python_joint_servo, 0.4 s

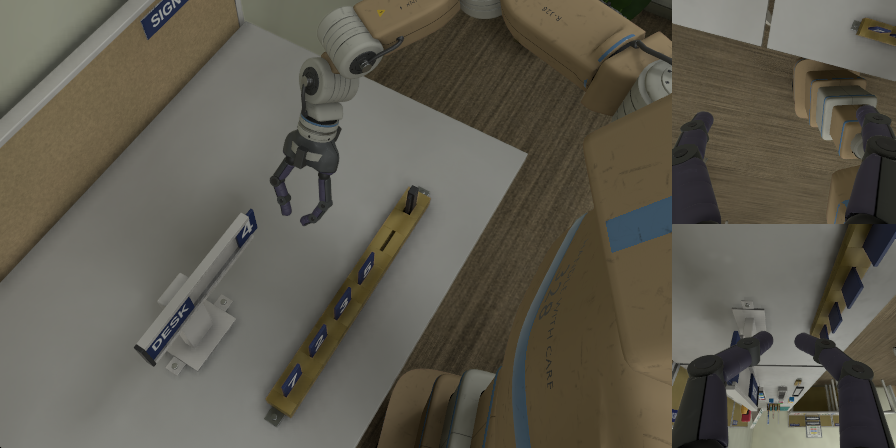R joints 93 41 -112 84 -43 20 -26, 471 -213 189, 11 50 -86, -97 25 3, 19, tips 0 -18 146, 0 17 147. L joints -24 146 47 104 -82 49 -127, 342 325 467, 0 0 -100, 0 -100 0, 126, tips 0 75 146, 0 -74 147. Torso joints 561. Base. Camera 249 274 1127, 14 -45 -88, -96 -28 -1
right.servo_j([1.626, 0.718, -1.963, 1.473, -0.745, 0.351, -0.450])
right.gripper.move(0.019)
right.move_thumb(0.000, -0.018, 0.146)
right.move_index(0.000, 0.017, 0.147)
left.servo_j([-0.414, 2.551, 0.817, 1.810, -1.424, 0.858, -2.221])
left.gripper.move(0.126)
left.move_thumb(0.000, 0.075, 0.146)
left.move_index(0.000, -0.074, 0.147)
torso.move(0.561)
base.move(0.000, 0.000, 0.000)

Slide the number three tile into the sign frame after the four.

right.servo_j([1.525, 0.785, -1.988, 1.845, -0.629, 0.014, -0.307])
left.servo_j([-0.417, 2.553, 0.816, 1.807, -1.423, 0.857, -2.222])
